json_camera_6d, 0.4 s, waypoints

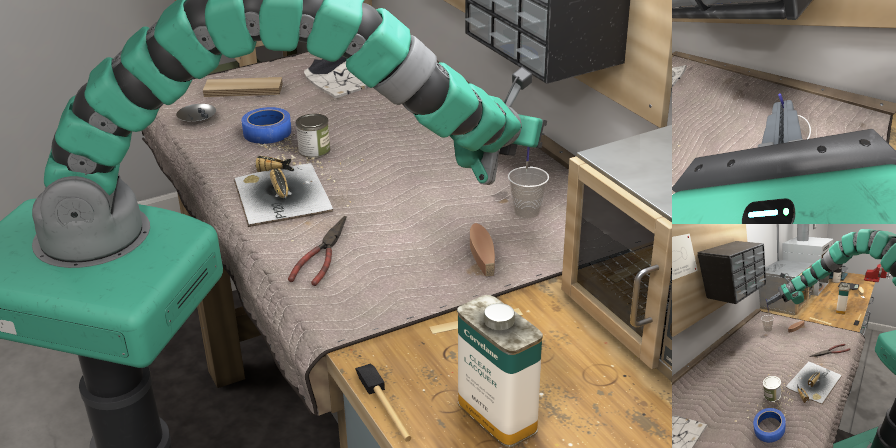R 331 -161 1741, 49 -2 87, 85 23 -47, 3. Camera 980, -7 -85 -53
{"arm": {"position": [0.331, -0.161, 1.741], "rotation": [0.186, -0.974, -0.133, 0.850, 0.227, -0.475], "gripper": 0.003}}

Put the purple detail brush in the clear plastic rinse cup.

{"arm": {"position": [0.330, -0.158, 1.744], "rotation": [0.179, -0.975, -0.133, 0.851, 0.221, -0.475], "gripper": 0.004}}
